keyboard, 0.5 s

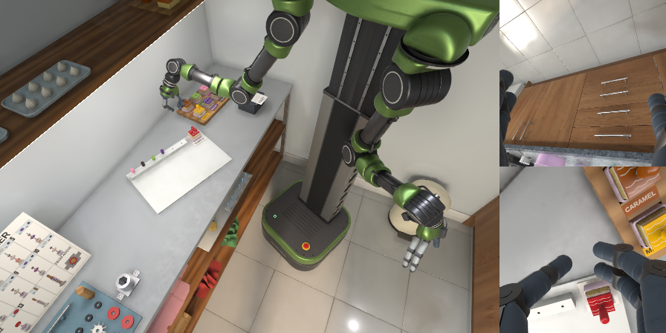R -415 990 1110, 2 100 5, 86 -4 51, 20, tips 0 -19 146, 12 19 147, -12 18 147. L 531 905 300, 9 90 -42, 84 16 52, 126, tips 0 75 145, 12 -74 147, -12 -74 147. Base. Camera 1119, -2 81 59, 100 3 0

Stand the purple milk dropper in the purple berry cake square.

R> a25 f4 s117 k1
